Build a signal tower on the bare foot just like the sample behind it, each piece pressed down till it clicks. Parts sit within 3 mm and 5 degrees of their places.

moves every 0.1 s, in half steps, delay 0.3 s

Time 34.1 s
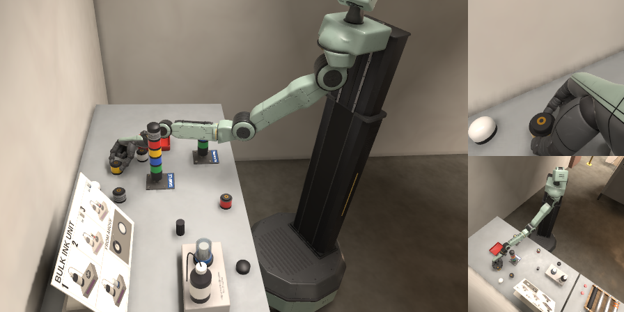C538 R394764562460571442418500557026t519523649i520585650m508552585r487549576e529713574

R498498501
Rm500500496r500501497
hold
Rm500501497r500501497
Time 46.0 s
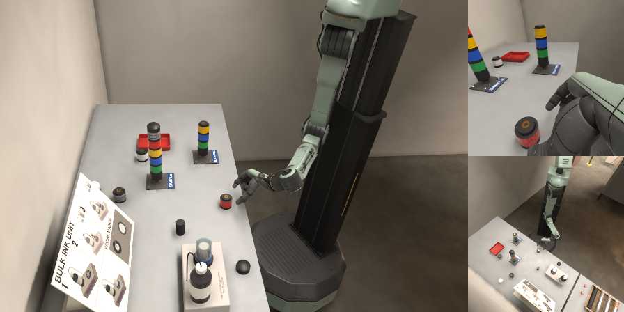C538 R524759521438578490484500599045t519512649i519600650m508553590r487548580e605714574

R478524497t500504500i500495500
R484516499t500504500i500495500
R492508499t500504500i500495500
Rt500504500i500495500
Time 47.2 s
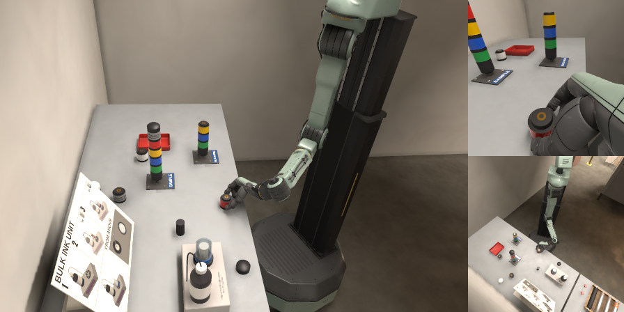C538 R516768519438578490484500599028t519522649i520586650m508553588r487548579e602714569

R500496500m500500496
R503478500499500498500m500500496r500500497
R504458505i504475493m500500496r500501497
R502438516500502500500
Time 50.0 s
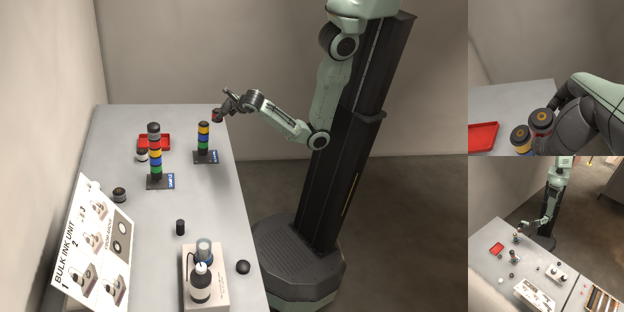C538 R501712592439578514523500597027t519523649i520585650m508554576r487551568e604714569

R453512510
R459514508501500502500
R468514507
R481514504
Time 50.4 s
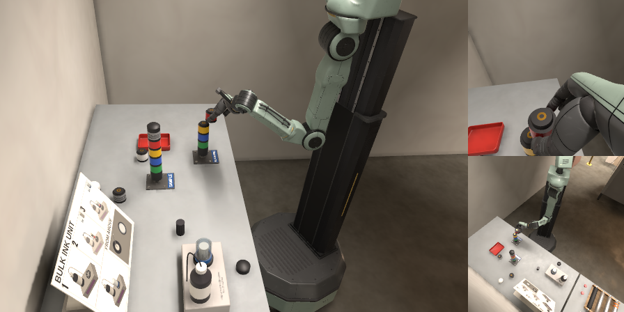C538 R492714594439578515523500597027t519523649i520585650m508554576r487551568e597714568

R490514503
R496514501
R500514500
R502514499
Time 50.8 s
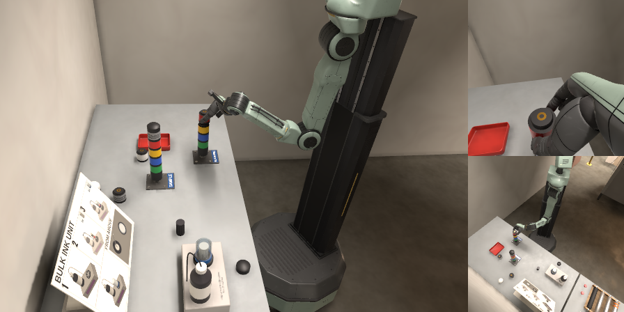C538 R487718595438577515523500597027t519523649i520585650m508554576r487551568e594714568

R500514500
R500520500
R500524500
R500528500
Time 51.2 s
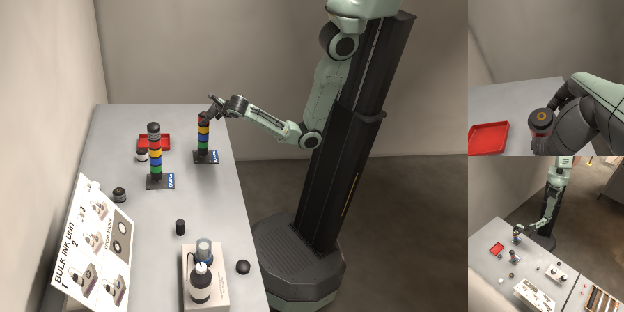C538 R487720595438577515523500597027t520523649i520585650m508554576r487551568e596714568

R500532500
hold
hold
R497514500
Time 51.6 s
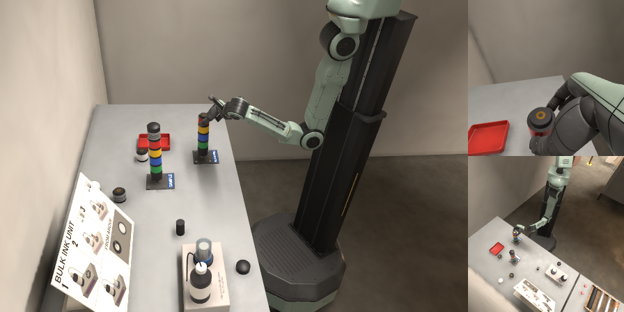C538 R487722596437576515523500597027t522523649i521584650m508554576r487551568e597714568

R497504500
R497498500
R500492500
R500492500
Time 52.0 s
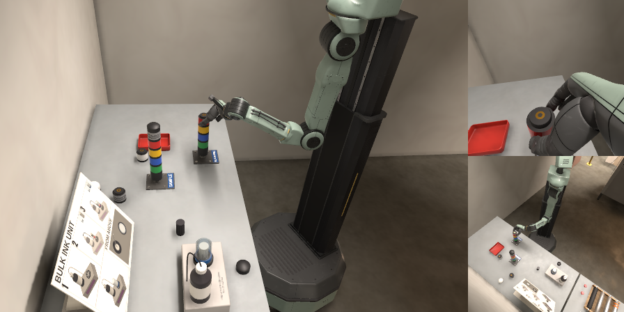C538 R487721596438577515523500597027t522523649i520584650m508554576r487551568e597714568

hold
Rt502527494r500501500
hold
Rt502520496i503481495
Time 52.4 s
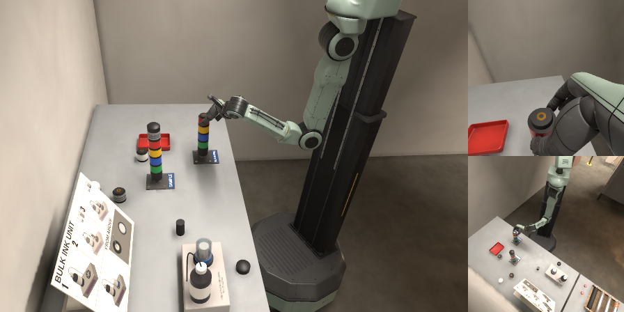C538 R487721596439577515523500597027t520523649i520585650m508554576r487552568e596714568

R502498499t501507499i501494499
R502502499t500499500i500501500r500499500
hold
R503500500t500499500
R513486498i500501500
R527468493t500497500i500502500
R530450487498498501500t500494500i500508500m500499504r500499503
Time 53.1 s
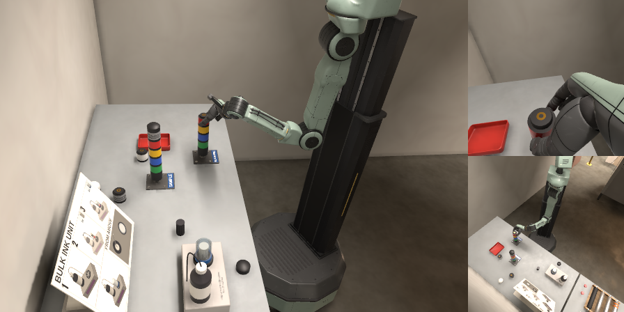C538 R487721596438577515523500597030t520521649i519587650m508554576r487551568e596714568

R522440483t499492500i500511500m500499507r500499506
R497440475500496500500t499491500i500512500m500500507r500498509
R467444465501492502500t500492500i500510500m499500507r500499507
R444450452501492502500t500495500m499500506r500499506
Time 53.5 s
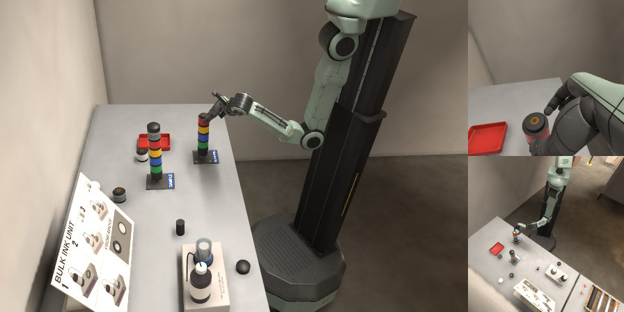C538 R492713593438577514522500597036t520517649i519592650m508553578r487550569e597714568

R433456437501494502500t500498500m500499505
R429462428500496503500m500499503
R431466424m500500502
R432468421500498503500m500500501
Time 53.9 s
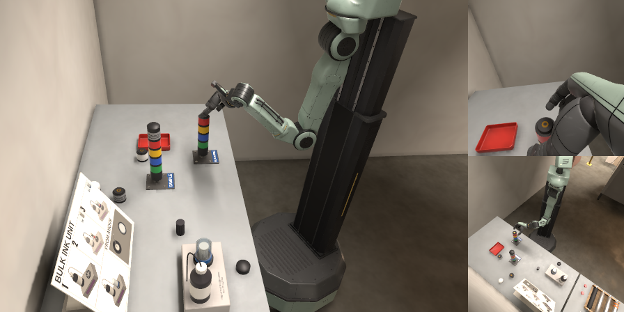C538 R484701584436576512518500598050t520508649i519603650m508553587r487548578e582712563

R433470420
R435474419
R435478419498498501500
R434482417500498503500
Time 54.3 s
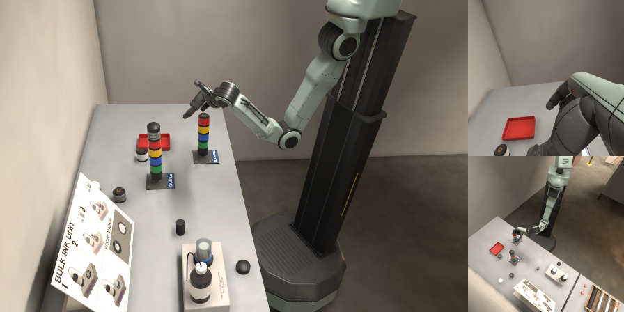C538 R467692565435575511517500599050t519508649i519604650m508552589r487548579e565706553

R434484417500498503500
R434488417500496503500
R432496419
R430506420500496503500
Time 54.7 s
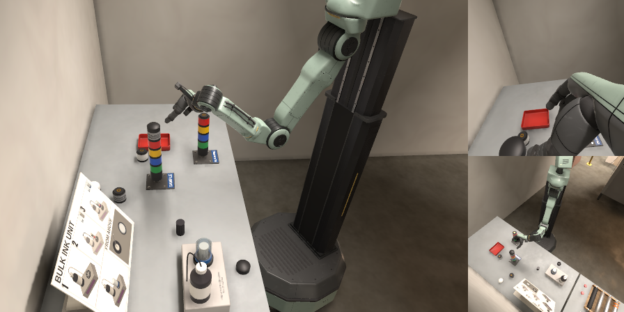C538 R454689549434574512517500599050t519508649i519604650m508552589r487548579e551697542

R428516424498494504500
R429532431498490504500
R430548440500488503500
R441560457498488504500
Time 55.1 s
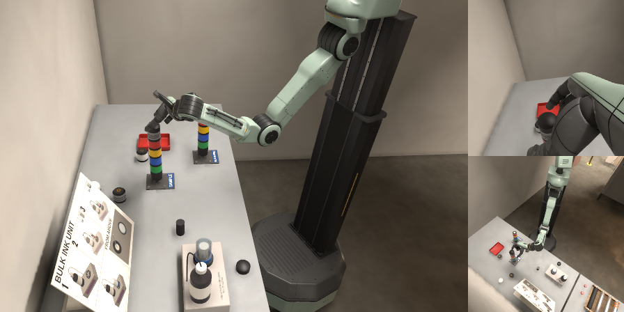C538 R438689531433573511515499599050t519508649i519604650m508552589r487548579e541686533

R453564473498488504500
R469554488498490501500
R480540497498492501500
R491522502
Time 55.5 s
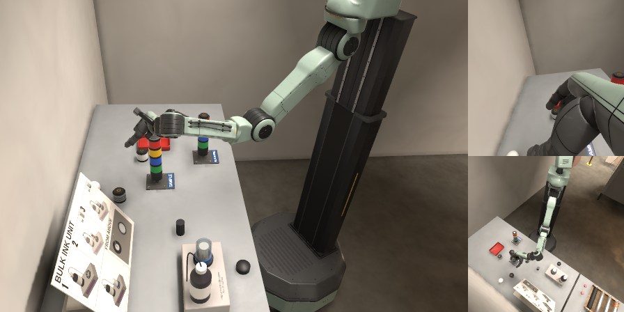C538 R423701519430572505507499600050t519508649i519604650m508552589r487548579e536679529

hold
hold
hold
hold
